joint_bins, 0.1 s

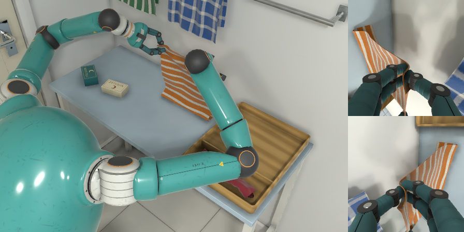R joints 100 62 -29 114 -117 86 57, 616 -115 254, 70 33 -63, -67 0 -74, 0, tips 0 -9 146, 12 1 146, -12 1 147. L joints 109 67 -43 114 -113 78 63, 616 97 256, 70 -34 -62, 67 0 75, 0, tips 0 4 146, 12 -5 148, -12 -5 147. Torso joints 312. Base. Camera -224 -683 966, 56 47 -68, 65 -76 1

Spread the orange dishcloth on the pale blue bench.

124 130 130 135 133 130 133 0 128 128 128 128 128 128 128 128 128 128 132 125 134 134 128 135 0 128 128 128 128 128 128 128 128 128 127 128 128 128
